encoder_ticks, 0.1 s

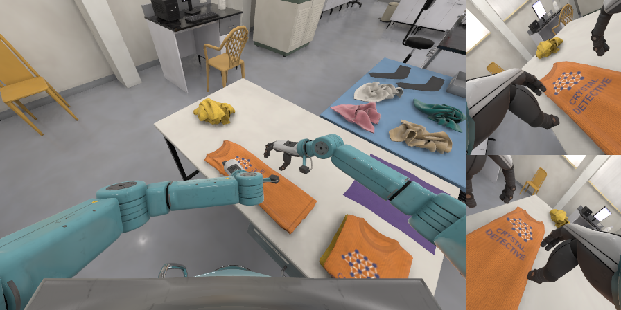R joints 42 39 -55 83 70 -40 -16, 524 -167 883, 3 17 -99, 73 67 14, 61, tips 15 9 125, 21 85 125, 4 85 125. L joints 49 4 -86 89 1 -101 110, 444 -9 889, 18 -3 -98, -86 -49 -14, 62, tips 15 -8 124, 21 -85 125, 4 -85 125. Torso joints 397. Base. Head 0 52. Camera 116 0 1447, 62 0 -79, 0 -100 0
2525,2492,1427,2987,2847,1592,1862,61,15,9,125,21,85,125,4,85,125,2607,2094,1075,3063,2062,898,3304,62,15,-8,124,21,-85,125,4,-85,125,397,0,0,2048,2048,2639

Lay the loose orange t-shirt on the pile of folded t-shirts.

2585,2414,1406,2845,2948,1516,1715,62,15,9,125,21,85,125,4,86,125,2590,2050,1105,2979,2075,950,3323,62,15,-9,124,21,-85,125,4,-85,125,397,0,0,2048,2047,2639
